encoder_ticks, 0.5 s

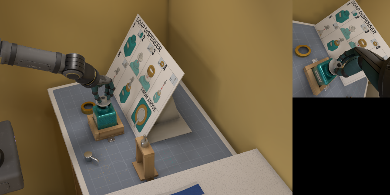R joints 29 2 19 110 30 41 -51, 490 -7 138, 0 0 -100, 92 39 0, 19, tips 12 24 104, 20 56 105, 5 55 105. Torso joints 446. Base. Camera 230 -1149 1069, 27 73 -63, 94 -35 -1
2374,2069,2261,3294,2385,2510,1466,19,12,24,104,20,56,105,5,55,105,446,0,0,2048

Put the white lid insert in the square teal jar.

2378,2075,2259,3315,2420,2489,1428,3,13,32,103,19,51,104,5,51,104,446,0,0,2048
